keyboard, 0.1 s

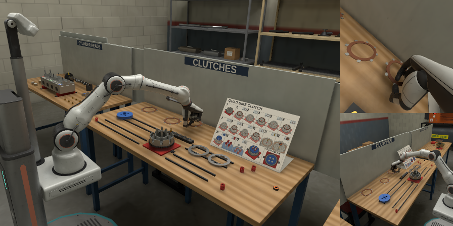R 140 718 1621, 0 100 0, 59 0 80, 6, tips 24 47 155, 27 84 157, 9 64 89, -14 60 80, -31 60 72. Base. Camera 755, 1 36 93, 100 -2 0

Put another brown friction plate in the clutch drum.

> a27 r4 s8 q2 x6 ring 0 1 -1
